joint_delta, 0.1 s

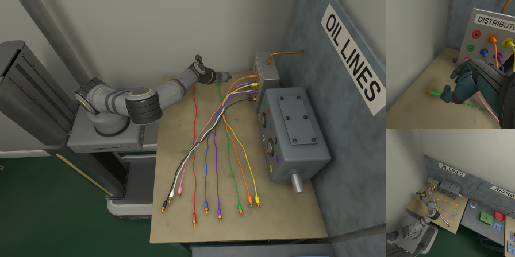R joints 40 67 72 115 54 -34 -61, 519 228 58, 3 55 -83, 100 -7 0, 11, tips 14 23 91, 14 57 91, 5 37 62. Torso joints 570. Base. Camera 431 -516 810, -5 54 -84, 100 -1 -7

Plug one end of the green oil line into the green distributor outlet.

R492503455471530604392501t499500500i500500500m500500500 B500500500
